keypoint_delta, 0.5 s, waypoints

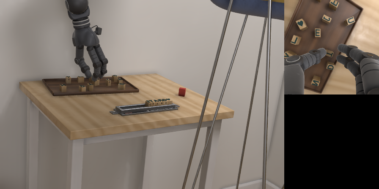R -146 407 1539, 25 96 9, 73 -12 -68, 27, tips 0 -25 176, 15 24 178, -15 24 178. Base. Camera 1273, 3 29 96, 100 -9 0

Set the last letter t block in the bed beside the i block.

R496532500497500503503499497t500500500i500500500m500500500 B500500500
